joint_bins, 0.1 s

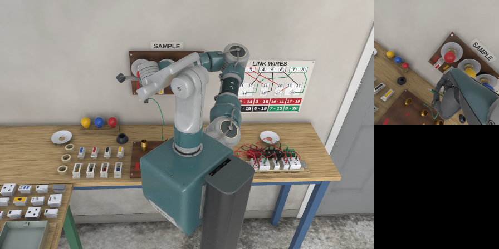R joints 122 59 -108 128 -111 97 -76, 480 -224 1154, 6 -2 -100, 77 -64 6, 0, tips 17 39 107, 19 53 109, 7 45 62, -10 43 56, -22 42 51. Torso joints 753. Base. Camera -372 485 1916, 51 -59 -63, -73 -68 3

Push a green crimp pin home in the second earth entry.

138 127 130 123 139 133 122 0 128 128 128 128 128 128 128 128 128 128 128 128 128 128 128 128 128 128 128
